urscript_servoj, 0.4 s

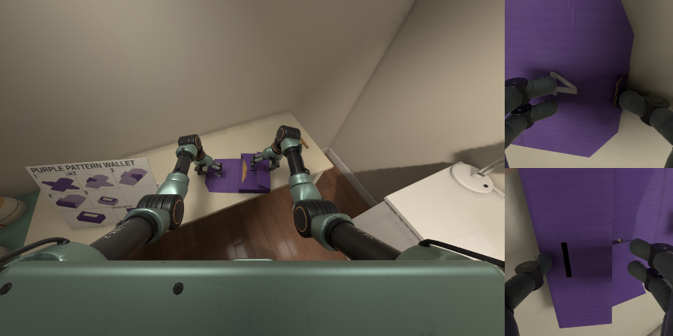R joints 30 -12 62 11 -90 -82, 574 -48 81, 1 37 -93, 3 93 37, 73, tips 0 -44 146, 12 46 147, -12 46 147. L joints 33 2 49 12 -83 -94, 581 211 12, 0 -18 -98, 3 98 -18, 54, tips 0 36 135, 12 -36 135, -12 -36 135. Torso joints 797. Base. Head 0 57. Camera 124 1 765, 54 0 -84, 0 -100 0
servoj([0.5304, -0.2073, 1.0881, 0.2003, -1.5776, -1.4317]) # right
rq_move(108) # right
set_thumb([0.000, -0.044, 0.146]) # right
set_index([0.012, 0.046, 0.147]) # right
set_middle([-0.012, 0.046, 0.147]) # right
servoj([0.5817, 0.0290, 0.8568, 0.2111, -1.4452, -1.6473]) # left
rq_move(145) # left
set_thumb([0.000, 0.036, 0.135]) # left
set_index([0.012, -0.036, 0.135]) # left
set_middle([-0.012, -0.036, 0.135]) # left
set_torso([0.797])
set_base([0.000, 0.000, 0.0000])
set_head([-0.0014, 0.9932])

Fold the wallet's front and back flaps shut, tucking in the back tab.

servoj([0.5237, -0.2001, 1.1005, 0.2765, -1.5705, -1.4352]) # right
rq_move(130) # right
set_thumb([0.000, -0.043, 0.146]) # right
set_index([0.012, 0.045, 0.147]) # right
set_middle([-0.012, 0.045, 0.147]) # right
servoj([0.5818, 0.0288, 0.8495, 0.2193, -1.4408, -1.6492]) # left
rq_move(149) # left
set_thumb([0.000, 0.033, 0.135]) # left
set_index([0.012, -0.035, 0.134]) # left
set_middle([-0.012, -0.035, 0.134]) # left
set_base([0.000, 0.000, 0.0002])
